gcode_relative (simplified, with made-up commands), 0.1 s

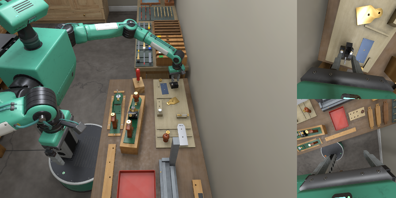R 376 -438 523, 0 0 -100, 0 -100 0, 110. L 741 374 90, -1 0 -100, -95 -31 1, 33. Base. Camera 687 -718 1116, -9 65 -76, 99 12 -1

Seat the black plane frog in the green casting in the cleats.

T2 G91 G1 X0.1 Y0.1 Z-7.1
